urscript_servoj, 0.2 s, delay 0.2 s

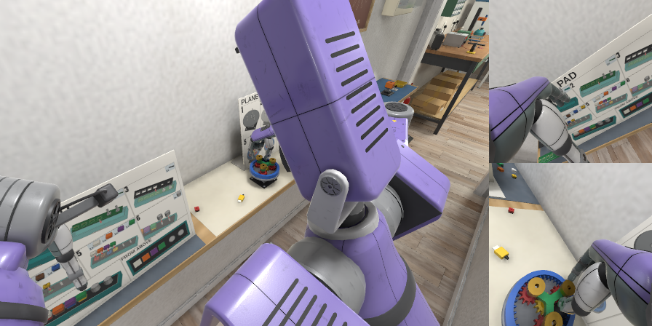R joints 139 83 -116 109 94 -48 -5, 487 -343 980, 0 -1 -100, 88 48 0, 18, tips 15 24 124, 15 70 125, 7 43 74, -10 40 66. L joints 39 102 22 129 96 -80 43, 391 308 1173, 0 0 -100, -100 0 0, 96, tips 15 12 123, 21 -106 124, 4 -106 125, -13 -107 122. Torso joints 424. Base. Camera 33 302 1544, 50 -62 -61, -76 -65 3
servoj([2.4183, 1.4497, -2.0254, 1.8971, 1.6327, -0.8463, -0.0789]) # right
rq_move(208) # right
set_thumb([0.015, 0.024, 0.124]) # right
set_index([0.015, 0.070, 0.125]) # right
set_middle([0.007, 0.043, 0.074]) # right
set_ring([-0.010, 0.040, 0.066]) # right
servoj([0.6747, 1.7814, 0.3791, 2.2447, 1.6807, -1.4016, 0.7492]) # left
rq_move(0) # left
set_thumb([0.015, 0.012, 0.123]) # left
set_index([0.021, -0.106, 0.124]) # left
set_middle([0.004, -0.106, 0.125]) # left
set_ring([-0.013, -0.107, 0.122]) # left
set_torso([0.424])
set_base([0.000, 0.000, 0.0000])

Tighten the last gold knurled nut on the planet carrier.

servoj([2.2665, 1.2692, -1.9065, 1.5148, 2.2346, -1.1603, -1.1732]) # right
set_thumb([0.015, 0.023, 0.124]) # right
set_middle([0.006, 0.043, 0.074]) # right
set_ring([-0.010, 0.040, 0.065]) # right
set_base([0.000, 0.000, -0.0001])
